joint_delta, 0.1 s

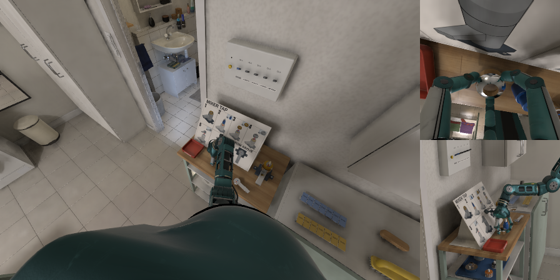R joints -15 25 68 30 -66 128, 535 176 907, 0 -1 -100, -48 -88 1, 48, tips 0 -31 151, 28 16 152, -28 16 152. Torso joints 825. Base. Camera 99 29 1712, 55 23 -80, 39 -92 0

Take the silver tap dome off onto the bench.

R502498479508523484485t500532484i457477471m542477472 B500500500
